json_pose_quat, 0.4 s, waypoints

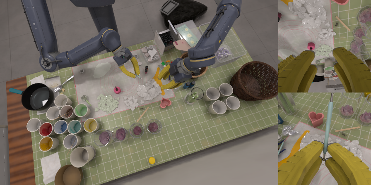R 468 205 182, 59 50 -63, 56 -82 -12, 4. L 550 340 258, 8 -47 -88, 99 16 0, 31. Camera 795 225 931, -29 -1 -96, 5 100 -3
{"right": {"position": [0.468, 0.205, 0.182], "rotation": [0.178, -0.869, -0.243, -0.392], "gripper": 0.004}, "left": {"position": [0.550, 0.340, 0.258], "rotation": [0.186, 0.626, 0.740, -0.159], "gripper": 0.031}}

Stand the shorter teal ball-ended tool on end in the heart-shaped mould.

{"right": {"position": [0.509, 0.234, 0.186], "rotation": [0.238, -0.783, -0.272, -0.507], "gripper": 0.000}, "left": {"position": [0.550, 0.331, 0.258], "rotation": [0.187, 0.623, 0.743, -0.158], "gripper": 0.030}}
